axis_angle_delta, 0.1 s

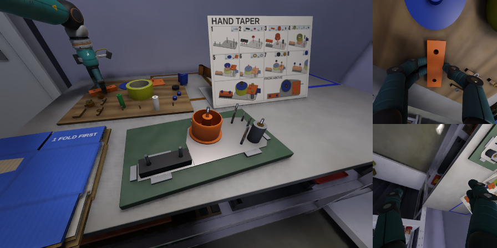R 344 -250 275, 32 -12 -94, 35 94 0, 126, tips 0 -75 146, 12 74 147, -12 74 147. L 465 597 31, 1 -1 -100, -38 -92 1, 27, tips 0 23 146, 12 -21 147, -12 -21 147. Base. Head 28 40. Camera 183 40 254, 68 36 -64, 47 -88 0

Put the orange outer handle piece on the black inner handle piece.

right position: 0.0 0.0 0.0
left position: 0.0 0.0 0.1; gripper: 1.1; thumb: 0.0 -1.7 -0.7; index: 0.0 1.2 -0.4; middle: 0.0 1.3 -0.5
base: 0.0 0.0 0.0
head: 0.0 -0.1
